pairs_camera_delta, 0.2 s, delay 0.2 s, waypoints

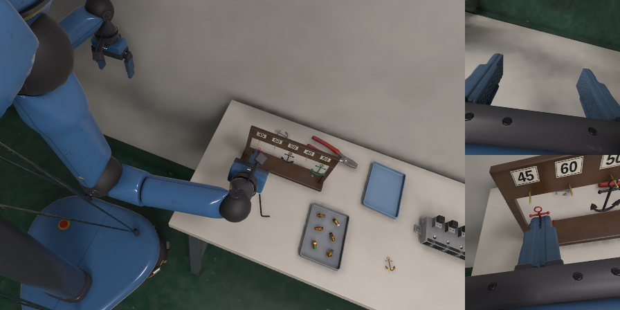R 68 5 929, 28 -50 82, 93 35 -11, 1. L -389 -290 1094, -10 51 85, -95 -31 7, 94. Base. Camera 898, 10 -51 -85

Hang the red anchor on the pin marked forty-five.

R: position x=-5 y=-6 z=+4 rotation rx=+0.2 ry=+0.0 rz=-0.1 grip=-1 | L: position x=+1 y=+0 z=+0 | base forward=+0 left=+0 turn_left=+0.0
